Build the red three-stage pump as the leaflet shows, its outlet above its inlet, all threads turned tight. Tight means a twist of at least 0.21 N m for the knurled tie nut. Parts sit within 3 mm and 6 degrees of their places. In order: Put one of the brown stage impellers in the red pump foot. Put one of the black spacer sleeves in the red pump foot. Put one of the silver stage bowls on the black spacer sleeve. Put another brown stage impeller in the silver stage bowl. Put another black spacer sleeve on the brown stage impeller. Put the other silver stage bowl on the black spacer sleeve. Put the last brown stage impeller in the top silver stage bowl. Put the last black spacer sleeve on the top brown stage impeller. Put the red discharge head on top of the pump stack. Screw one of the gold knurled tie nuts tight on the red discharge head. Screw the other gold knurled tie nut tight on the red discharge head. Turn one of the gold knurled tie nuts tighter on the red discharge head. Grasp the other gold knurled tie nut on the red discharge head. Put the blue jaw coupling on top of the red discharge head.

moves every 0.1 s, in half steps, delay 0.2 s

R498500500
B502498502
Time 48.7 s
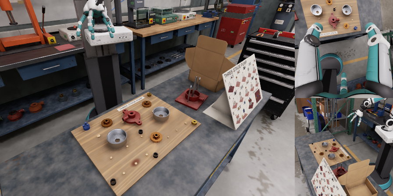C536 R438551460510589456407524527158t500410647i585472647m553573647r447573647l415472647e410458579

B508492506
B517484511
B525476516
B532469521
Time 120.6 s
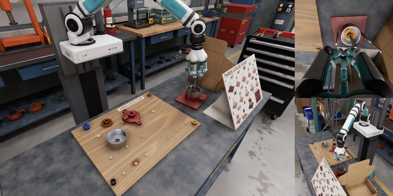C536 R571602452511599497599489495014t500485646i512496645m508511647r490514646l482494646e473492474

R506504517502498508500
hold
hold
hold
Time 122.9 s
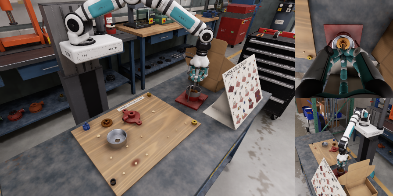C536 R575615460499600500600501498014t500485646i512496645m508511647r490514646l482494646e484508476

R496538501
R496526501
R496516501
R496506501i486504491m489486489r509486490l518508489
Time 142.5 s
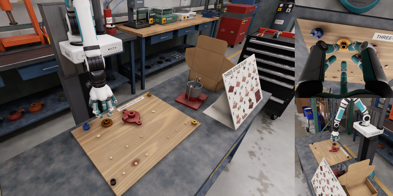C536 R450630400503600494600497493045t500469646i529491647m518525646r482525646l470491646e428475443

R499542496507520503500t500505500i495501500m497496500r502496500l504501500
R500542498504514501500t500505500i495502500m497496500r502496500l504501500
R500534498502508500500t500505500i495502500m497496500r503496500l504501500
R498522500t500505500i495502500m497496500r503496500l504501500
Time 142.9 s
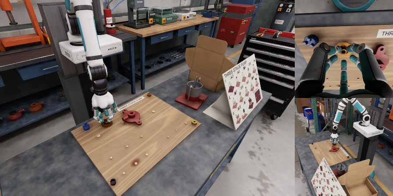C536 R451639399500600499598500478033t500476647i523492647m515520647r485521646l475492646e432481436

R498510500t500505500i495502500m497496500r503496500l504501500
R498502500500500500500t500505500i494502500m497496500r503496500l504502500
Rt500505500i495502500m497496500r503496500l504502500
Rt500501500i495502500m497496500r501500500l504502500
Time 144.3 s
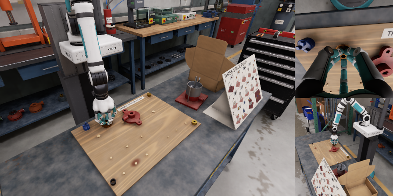C536 R451643399500600500597500476016t500485646i513496646m509512646r489515646l483495646e434486432

R557434534486488491500
R575444540485484489500
R584456544490482490500
R586464546494482491500
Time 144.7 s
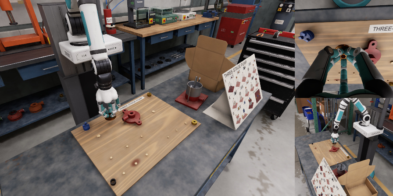C536 R458631402503600493598496481016t500485646i513496646m509512646r489515646l483494646e433476443

R587468548496482493500
R589472547496482493500
R591474547494482491500
R589474547494482491500
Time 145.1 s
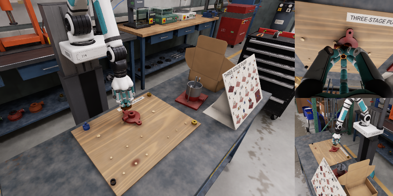C536 R478623412511599488599489495016t500485646i513496646m509512646r489515646l483494646e438471455

R588474545496482491500
R588474545496482491500
R588474545495482489500
R589472547497482488500
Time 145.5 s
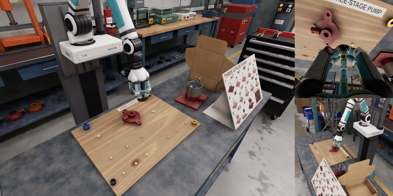C536 R498617422518597485598483509016t500485646i513496646m509512646r489515646l483494646e442470463

R589472547497480488500
R586474546496480491500
R586474546496482491500
R589472547498482492500
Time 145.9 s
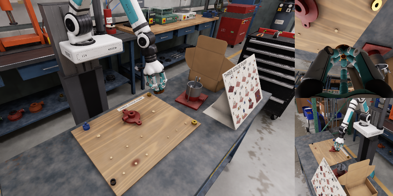C536 R519612432527595486594476524016t500485646i513496646m509512646r489515646l483494646e447471469

R589472547499482496500
R588472545501482504500m490487491
R590472545503482514500
R588474543505482521500
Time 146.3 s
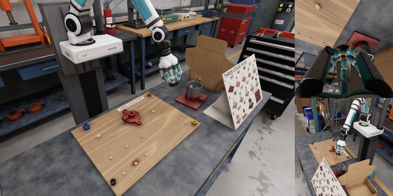C536 R540606443533594488589473537016t500485646i513496646m509512646r489515646l483494646e453473473

R585474540506484527500
R578478537506484527500
R572484535506486525500
R556490528505488521500
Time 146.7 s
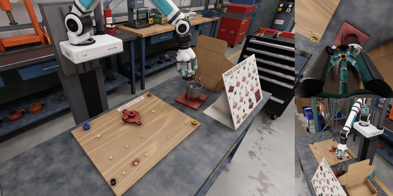C536 R560601452519598494587486548016t500485646i513496646m509512646r489515646l483494646e465483476

R540500522504492516500
R523504511502496510500
R509500504
hold
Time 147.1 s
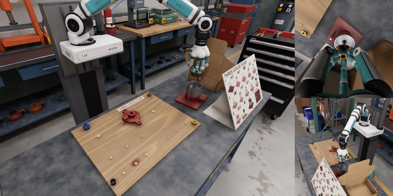C536 R573600459502600499583499555016t500485646i513496646m509512646r489515646l483494646e478499477

R496496501
hold
hold
hold
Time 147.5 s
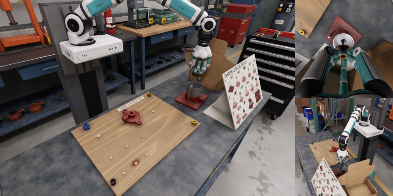C536 R574601459500600500583500556016t500485646i513496646m509512646r489515646l483494646e480501477

hold
hold
hold
R496496499
hold
R496496499
hold
R496496501
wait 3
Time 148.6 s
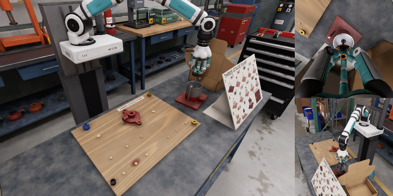C536 R574601459500600500583500556016t500485646i513496646m509512646r489515646l483494646e480501477

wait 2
R496504499500498500500
R495512497
R496516499
R496514501502500500500
R496512501
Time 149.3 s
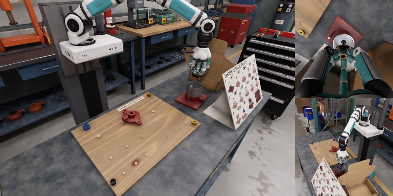C536 R574603459500600500582500557016t500485646i513496646m509512646r489515646l483494646e480502476

R496510499
Ri484506490r510484490l518506489
R496500501
hold
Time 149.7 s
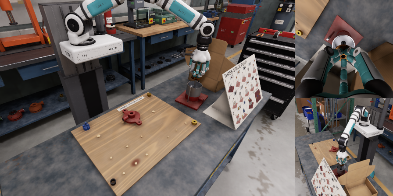C536 R574606459500600500582500557016t500485646i513496646m509513646r489515646l483494646e481503476

hold
R496516501
R496538501
R496552501
R496554501
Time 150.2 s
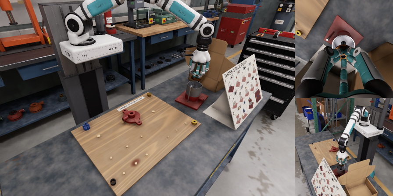C536 R574608459500600500582500557016t500485646i513496646m509513646r489515647l483495646e481504476

R496548499
R496538499
R496526501
R496516501
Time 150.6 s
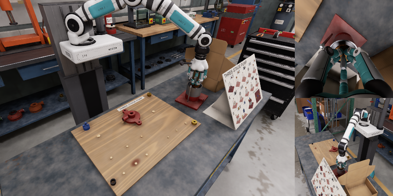C536 R574620459500600500582500557016t500485646i513496646m509513646r489515647l483495646e484510476

hold
hold
Rt499510494i487503492m493490493r508487492l514505492
R496498501500502500500t500503498i496501498m498496498r503496498l505502498
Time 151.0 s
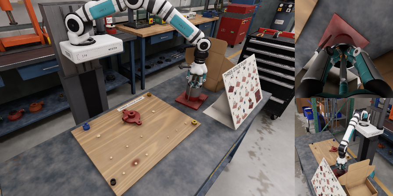C536 R574624459500600500582500557016t500485646i513496646m509513646r489515647l483495646e485512475

Rt500499500i501500500m500501500r500501500l499500500
hold
Ri501500500m500501500r499500500
Rt500499500m501500500r499500500l500500499
Rt500497500i503499500m502502500r498502500l498499500
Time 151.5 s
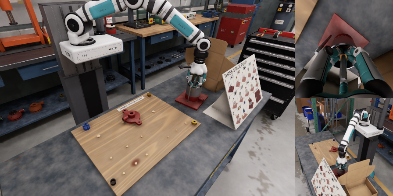C536 R574624459500600500583500556020t500483647i514496647m510514647r488516647l481494647e485512475

Rt500492500i509497500m505506500r496506500l493497500
Ri512496500m506507500r496507500l492496500
Ri513495501m507508501r495507500l491496501
R498494500t500499500i512495502m506507501l491496502
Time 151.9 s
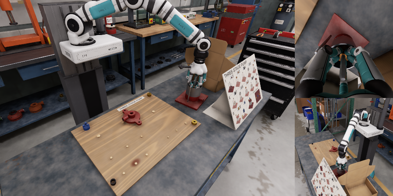C536 R574624459500600500583500556023t500480647i515496645m510515646r487517646l480494646e485512475

R496476501t500497500i514495502m507508501r495507500l489496501
R496450501t500493500i517494502m509511501r494509500l486495501
R498426500t500491500m506508500r495507500l490497500
R493414495t500490500i506498501m503505500r496506501
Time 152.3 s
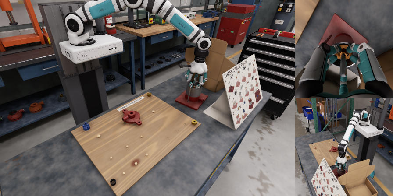C536 R574622459500600501583500556039t500475647i526492645m516522646r482524646l471490646e485511475

R484416485i500500501r499502501l499500500
R472428467500502498500i498500500l501501500
R454456443497502488500r501499500l502501500
R437484424494502481500l502501500
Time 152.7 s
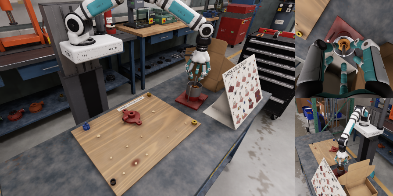C536 R573605458500600500583500556059t500464647i537488647m522530646r477531647l462487646e480501476

R430502420490502476500
R431512422489502472500
R433518421487504470500
R433520421485504473500
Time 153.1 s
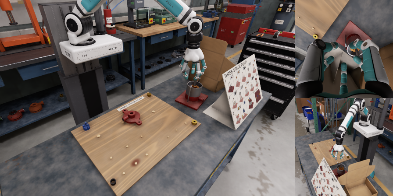C536 R561600443513599496583491555059t500463647i536488647m522530646r478531647l464488646e468487471

R433520421484504477500
R435520421484504483500
R435520421488504491500
R435522421491504498500
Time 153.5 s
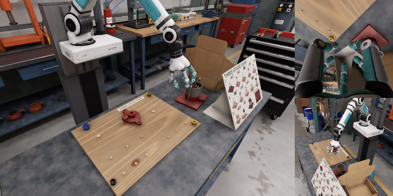C536 R547604425533593485581480554059t500463647i536488647m522530646r478530647l464488646e457478466

R437522420495504503500
R437522420495504507500
R435520421496504509500
R435518421496504509500
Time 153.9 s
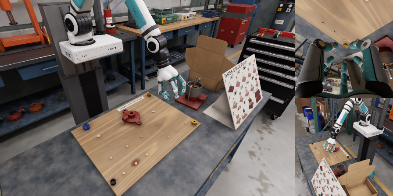C536 R533609407536591478582481553059t500462647i536488647m522530646r478530647l464488646e452478459

R435520421495504507500
R437520420495506505500
R437520420497506505500
R437520420497504507500
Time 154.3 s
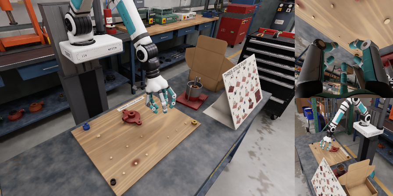C536 R519615389529592475585488552059t500462647i536488647m522530646r478530647l464488646e449481450

R436520418497504507500
R435522421497504505500
R435520421495504503500
R435520421492504502500
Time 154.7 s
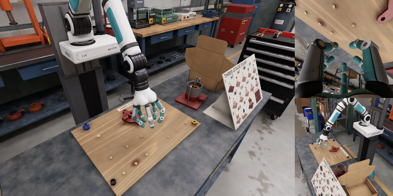C536 R505619371524593472587492549059t500462647i536488647m522530646r478530647l464488646e446485441

R435522423493504504500
R437520422495504505500
R437520420495504503500
R437520422492504502500
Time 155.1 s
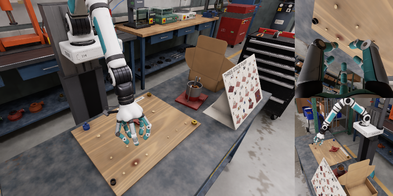C536 R490625353521592468588496547059t500462647i536488647m522530646r478530647l464488646e441491431

R440520428492504502500
R446516434492504502500
R460512452495502503500
R475506471497502503500
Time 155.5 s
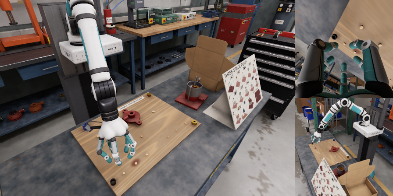C536 R477630336518591463590500544059t500462647i536488647m522530646r478530647l464488646e436498423

R487502487
R495498497
hold
hold
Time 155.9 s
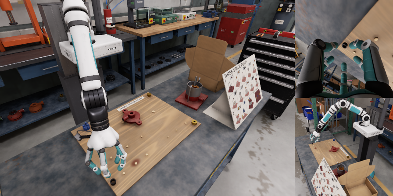C536 R470632328516591461590503543059t500462647i536488647m522530646r478530647l464488646e433502419

hold
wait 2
R501498504
hold
R500498502
